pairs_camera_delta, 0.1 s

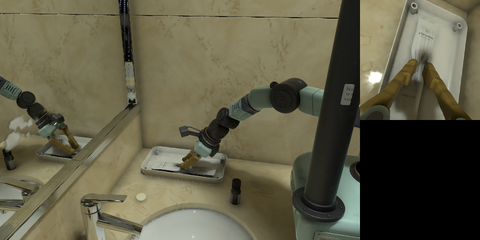R 22 139 1003, -52 64 56, 23 -53 82, 12. Camera 594, -2 -90 -43

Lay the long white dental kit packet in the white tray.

position x=+0 y=+8 z=+4 rotation rx=-0.1 ry=+0.1 rz=+0.0 grip=+29
